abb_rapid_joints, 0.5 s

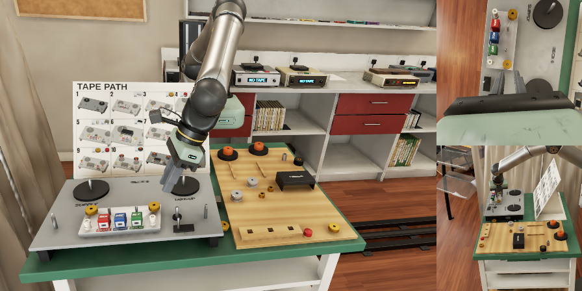R joints -16 51 -31 77 -1 50 76, 677 -120 126, 7 -42 -91, -98 -19 1, 20. Torso joints 577. Base. Camera 1234 -108 509, -88 17 -45, 16 99 5
MoveAbsJ [-15.9,50.8,-31.0,77.2,-0.9,50.5,76.0], vmax, fine, tool0;
g_MoveTo 20.3;
Set_torso [577.0];
Set_base [0.0,0.0,0.0];

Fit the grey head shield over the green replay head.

MoveAbsJ [-31.7,52.3,-36.3,82.2,-1.3,54.8,95.7], vmax, fine, tool0;
Set_base [0.0,0.2,0.0];
